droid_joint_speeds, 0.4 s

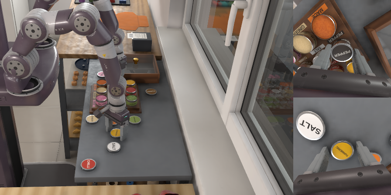R joints 7 29 37 98 1 17 -53, 403 -232 14, -1 1 -100, -70 71 1, 70. L joints -14 25 29 103 0 23 -31, 407 100 65, 0 0 -100, 70 71 0, 54. Torso joints 691. Base. Camera 376 -1296 893, 11 83 -55, 99 -9 6

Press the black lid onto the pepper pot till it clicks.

[0.00, 0.02, -0.01, -0.02, 0.00, 0.01, 0.01, 0.26, 0.00, 0.08, 0.03, -0.05, 0.00, -0.06, -0.01, 0.53, -0.001, 0.000, 0.000, 0.000]
